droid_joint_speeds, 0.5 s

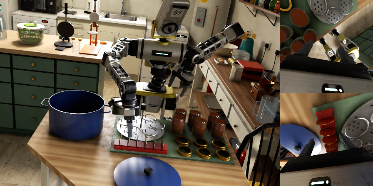R joints 91 15 -104 42 106 -73 -66, 630 -141 101, 11 14 -98, -99 -1 -11, 82. L joints 140 29 -134 117 -39 55 9, 341 82 215, -12 -24 -96, -69 -67 26, 83. Torso joints 448. Base. Camera 1859 -167 817, -92 4 -39, -1 99 12

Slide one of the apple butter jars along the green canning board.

[0.00, 0.00, 0.00, 0.01, 0.00, 0.00, 0.00, 0.25, -0.36, 0.04, 0.08, 0.07, -0.86, 0.14, 0.37, 0.25, 0.000, 0.000, 0.000, 0.000]
